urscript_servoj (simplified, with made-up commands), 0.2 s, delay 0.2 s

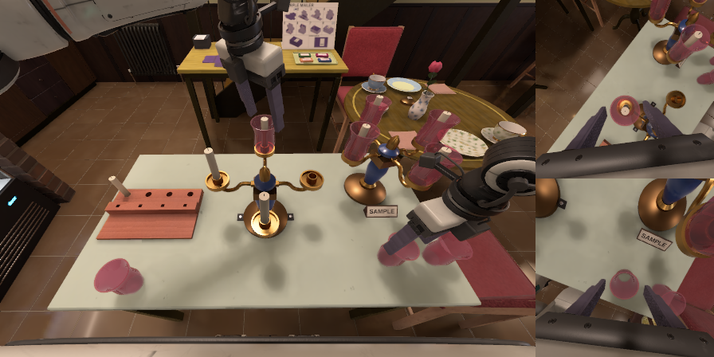R joints 93 81 -103 131 -96 82 35, 323 -328 110, 0 0 -100, 26 -96 0, 88. L joints 107 14 -94 72 -78 81 13, 564 7 286, 19 -18 -97, -70 -71 0, 83. Torso joints 347. Base. Head 0 50. Camera 147 0 552, 64 0 -77, 0 -100 0
right: servoj([1.6236, 1.4119, -1.7937, 2.2906, -1.6817, 1.4383, 0.6186])
right: rq_move(80)
left: servoj([1.8718, 0.2460, -1.6361, 1.2545, -1.3565, 1.4127, 0.2338])
left: rq_move(90)
set_torso([0.347])
set_base([0.000, 0.000, 0.0000])
set_head([0.0000, 0.8723])

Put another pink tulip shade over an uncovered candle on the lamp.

right: servoj([1.5624, 1.3967, -1.8254, 2.2758, -1.7496, 1.3735, 0.6307])
left: servoj([1.8890, 0.2391, -1.6252, 1.2355, -1.3440, 1.4365, 0.2248])
set_base([0.000, 0.000, -0.0002])
